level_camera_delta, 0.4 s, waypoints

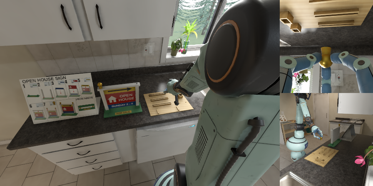R 196 444 556, -4 65 76, -89 -36 26, 19, tips 0 -18 145, 14 9 145, -15 8 146. Base. Head -37 41. Camera 634, 0 66 75, 100 0 0

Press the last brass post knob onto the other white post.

R414416483504509499486t500522488i474483481m527484480 B500500500 E501500
